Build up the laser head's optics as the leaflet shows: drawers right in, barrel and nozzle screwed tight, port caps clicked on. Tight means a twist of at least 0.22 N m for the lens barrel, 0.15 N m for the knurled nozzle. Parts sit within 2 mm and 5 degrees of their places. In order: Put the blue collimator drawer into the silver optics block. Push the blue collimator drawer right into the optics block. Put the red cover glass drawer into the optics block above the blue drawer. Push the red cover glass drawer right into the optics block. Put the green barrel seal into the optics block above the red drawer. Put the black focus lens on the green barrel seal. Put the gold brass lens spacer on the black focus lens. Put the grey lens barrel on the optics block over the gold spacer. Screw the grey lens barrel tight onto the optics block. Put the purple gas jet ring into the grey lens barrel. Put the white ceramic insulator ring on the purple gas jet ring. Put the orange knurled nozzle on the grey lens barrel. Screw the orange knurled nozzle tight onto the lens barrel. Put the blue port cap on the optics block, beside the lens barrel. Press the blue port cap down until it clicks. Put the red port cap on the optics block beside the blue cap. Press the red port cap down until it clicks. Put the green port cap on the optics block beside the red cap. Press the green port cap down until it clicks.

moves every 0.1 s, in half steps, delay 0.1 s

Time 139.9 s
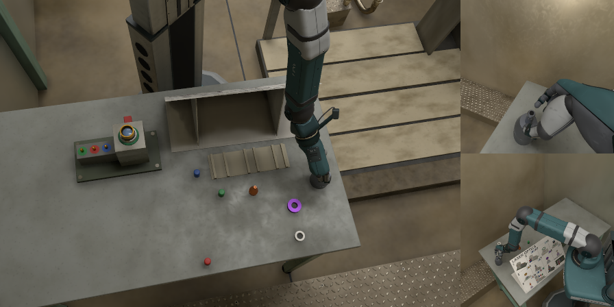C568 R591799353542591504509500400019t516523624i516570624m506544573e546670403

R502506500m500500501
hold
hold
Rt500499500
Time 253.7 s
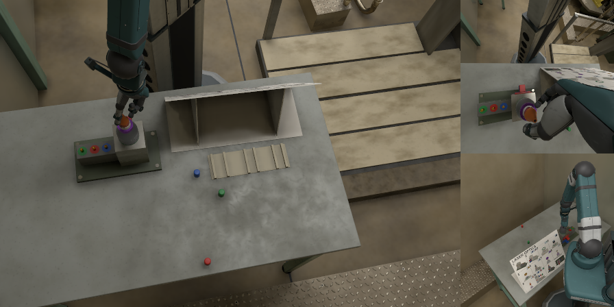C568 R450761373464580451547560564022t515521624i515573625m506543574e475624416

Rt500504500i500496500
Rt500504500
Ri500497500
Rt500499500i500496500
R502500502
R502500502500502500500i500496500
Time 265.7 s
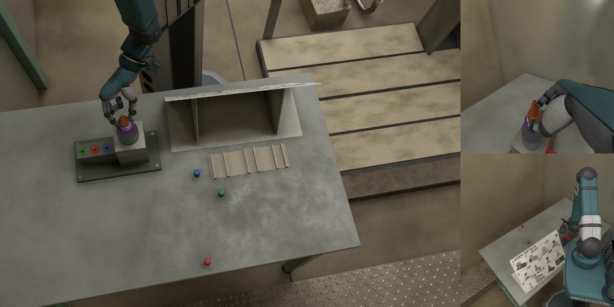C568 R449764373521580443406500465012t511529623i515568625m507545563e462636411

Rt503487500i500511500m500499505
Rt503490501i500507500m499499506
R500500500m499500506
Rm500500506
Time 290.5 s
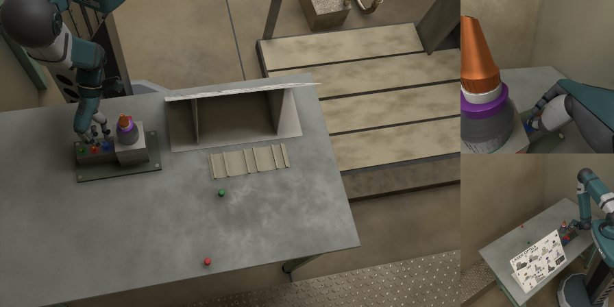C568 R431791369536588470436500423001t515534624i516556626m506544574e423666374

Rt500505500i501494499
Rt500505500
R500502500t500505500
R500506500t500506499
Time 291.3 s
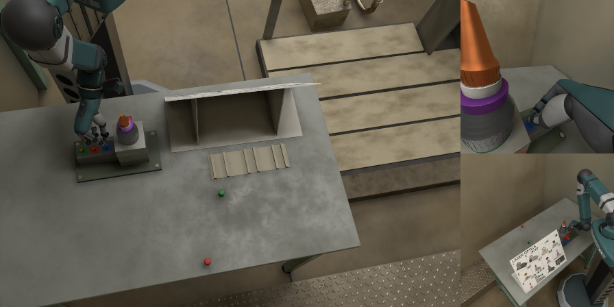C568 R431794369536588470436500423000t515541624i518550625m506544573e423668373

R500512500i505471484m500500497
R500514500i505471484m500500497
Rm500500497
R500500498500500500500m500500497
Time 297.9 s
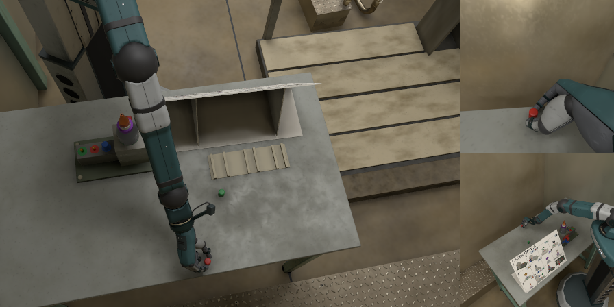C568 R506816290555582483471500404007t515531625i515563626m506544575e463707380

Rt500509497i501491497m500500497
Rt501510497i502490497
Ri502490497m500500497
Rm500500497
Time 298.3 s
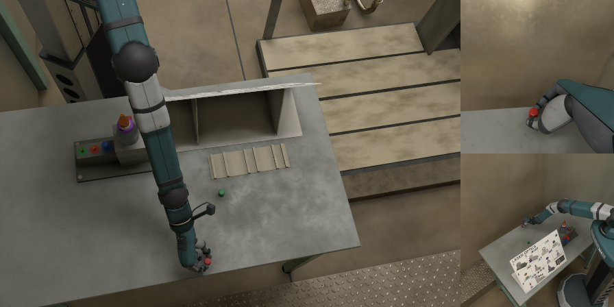C568 R506816290555582483471500404005t515533624i516561625m506544572e463707380

Rm500500497
Rm500500497
hold
R500498500m500500497
R497486504
R493470507m500500497
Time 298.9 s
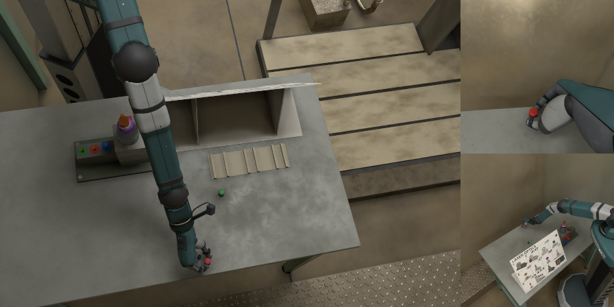C568 R505815291555582483471500404005t515533624i516561625m506544566e463705379

R479452517500502500500
R463438531502504500500m500500497
R447426547502506500500
R433418559500508500500
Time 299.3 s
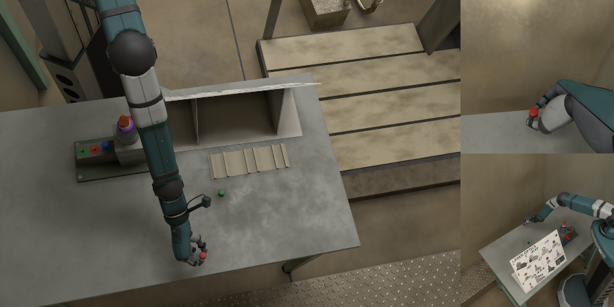C568 R497802297554582482468500405005t515533624i516561625m507544563e461684375

R424420566500510500500
R420424570502510500500
R414428567502512500500
R409432562502514500500
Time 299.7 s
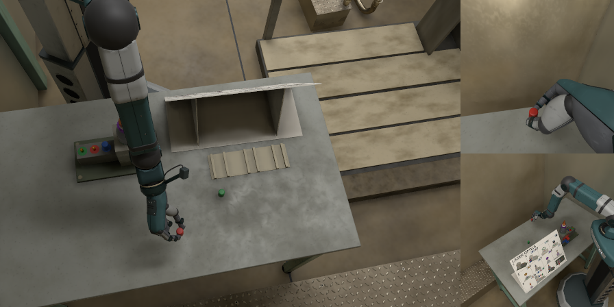C568 R482787310553582478462500408005t515533624i516561625m507544563e454660377

R397442557502518500500
R388452549502520500500
R383466544500524500500
R379482542500526500500
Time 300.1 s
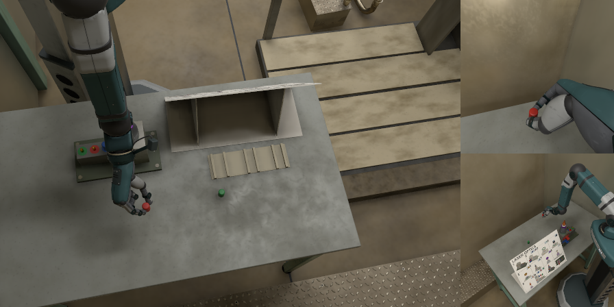C568 R455774322549582469447500415005t515533624i516561625m507544563e441647380

R381500554500526500500
R389514570500524500500
R409526590502522500500
R427532607502520500500
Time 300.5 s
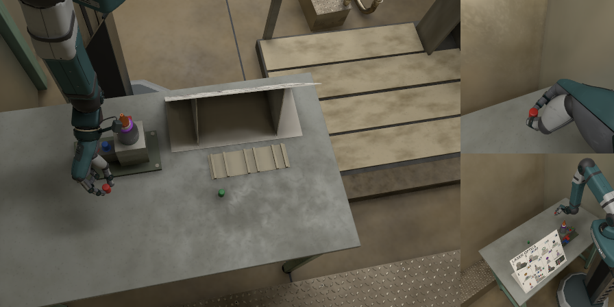C568 R435775335543582462434500425005t515533624i516561625m507544563e427647379

R446536612500516502500
R461540608500514502500
R475542591500512500500
R486542573500510500500
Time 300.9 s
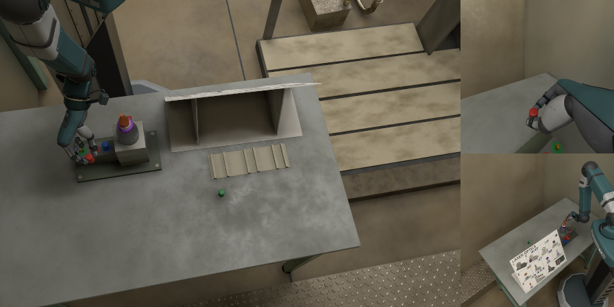C568 R424784360538582457425500434005t515533624i516561625m507544563e418660376

R491538549t502510498m500501500
R496532528
R498520512500502500500
R499510504
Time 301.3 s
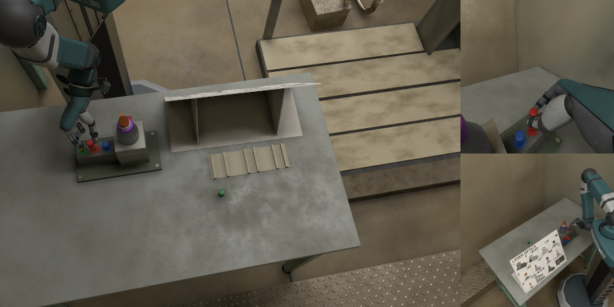C568 R422791367537582456423500436005t516533625i516561625m507545563e415670374

hold
hold
hold
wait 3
R500504500
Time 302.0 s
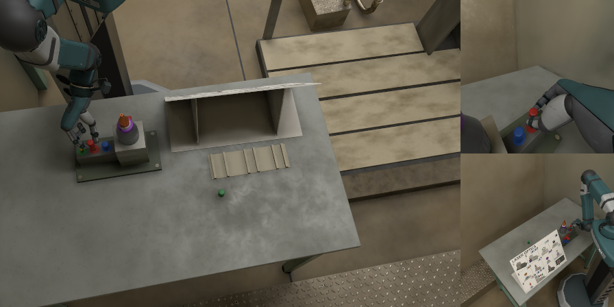C568 R422792367537582456423500436005t516533625i516562625m507545563e415671374

R502510502
R502510502
R500508500
R500510500
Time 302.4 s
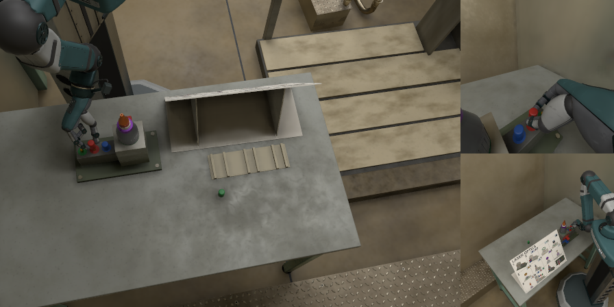C568 R423794368537582456423500436005t516533625i516562625m507545563e415673374

R500510500
R500510500
R500510500
R500510500
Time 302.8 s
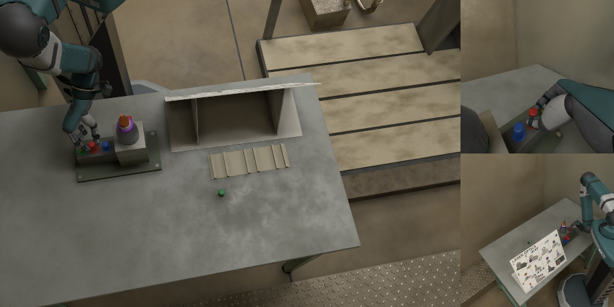C568 R423796368537582456423500436005t516533625i516561625m507545563e415675374

R500510500
R500506500
hold
hold
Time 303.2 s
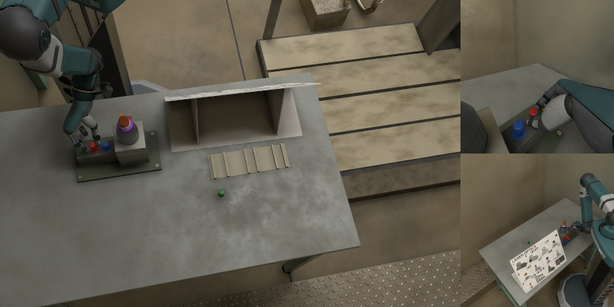C568 R423797368537582456423500436005t516533625i516561625m507545563e415677373

Rt501506498i500494499
Rt500501500i500499500
Rt500498500i500501500
Rt500496500i501503499
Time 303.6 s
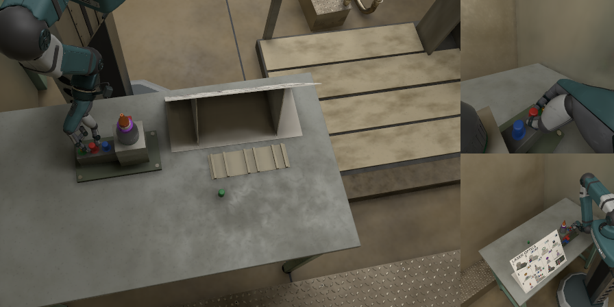C568 R423797368537582456423500436007t516532625i516563626m507545563e415677373

Rt500493500i500505500m500500501
Ri500506500m500499505
Rt499497499i499502500m500500506
Rm500500506
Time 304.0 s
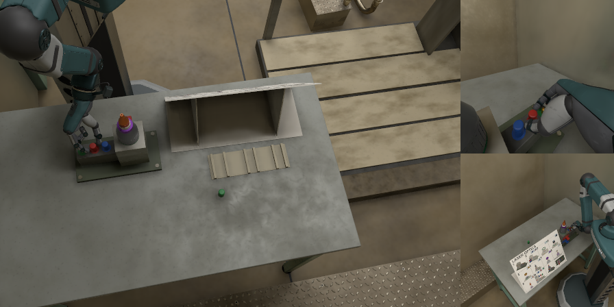C568 R423797368537582456423500436015t516526625i516568625m507544567e415677373

R500496500502498500500m500500506
R500484500504496503500m500500502
R500474498505494507500m500500502
R501474496511488510500m500500502
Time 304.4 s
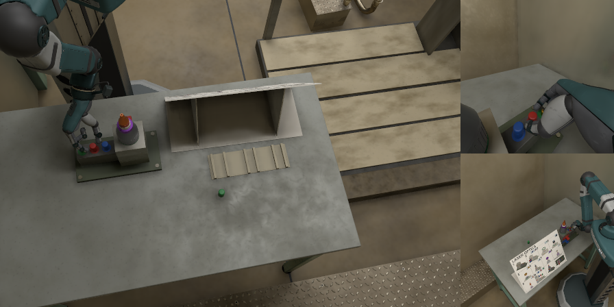C568 R422794367535585460425500433015t515526624i515568625m507544572e415672374

R503478496514484512500
R502486498
R500496498504496503500m499500501
R500500500
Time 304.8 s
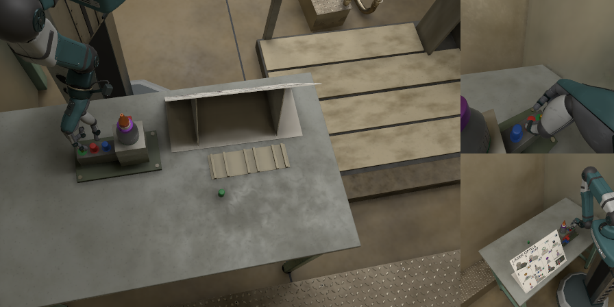C568 R423791367533588467430500429015t515526624i515568625m506544573e416664375

Rm500500501
Rt500504500i500496500
hold
Ri500496500
Rt500503500i500496500
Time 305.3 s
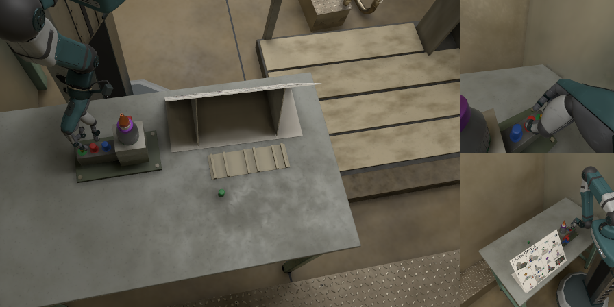C568 R423791367533588467430500429010t515529624i515564625m507544574e416664375

Rt500503500i500496500
Ri500496500
Rt500503500i501495500
Rt500503500i501495500
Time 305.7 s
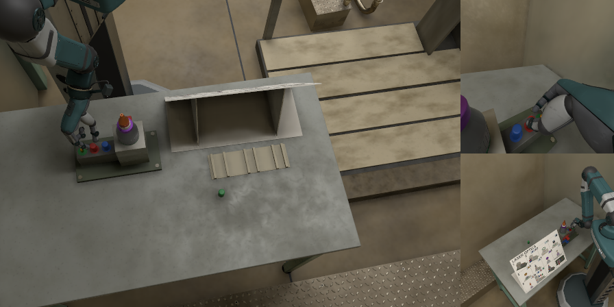C568 R423791367533588467430500429004t515532624i516559625m507544574e416664375

Rt500503500i501495500
Rt499503500i500495500
Rt499503500i500495500
Rt500503501
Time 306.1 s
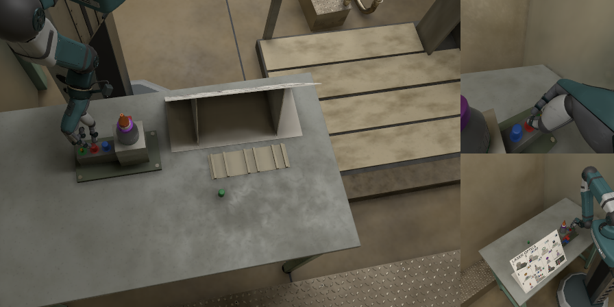C568 R423791367533588467430500429000t515536624i516554626m507544574e416664375

Rt500504500
Rt500504500
Rt500505500
R500504500t501505498i501493498m500500499
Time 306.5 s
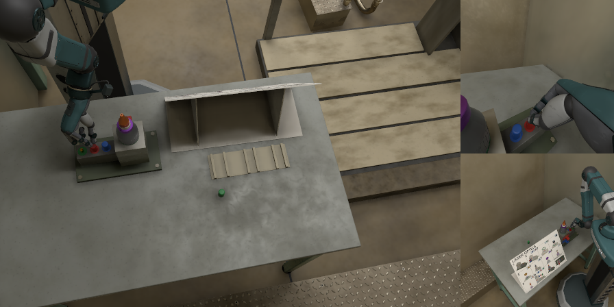C568 R423791367533588467430500429000t515539625i517552626m507544574e416664375

R500510500t502514495i503485494m500500497
R500510500t503523490i505476489
R500510500t503527488i505473486m500500497
R500510500m500500497
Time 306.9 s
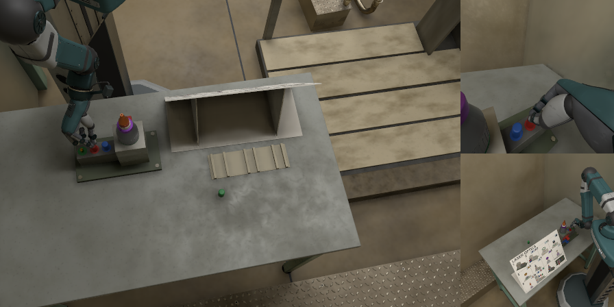C568 R423793367533588467430500429000t514541624i518549625m507544572e416666375

R500512500t504525488i505475487m500500497
R500516498t504523490i504478489m500500497
Rt504525488i505475487m500500497
R500500498t504525488i505474486m500500497
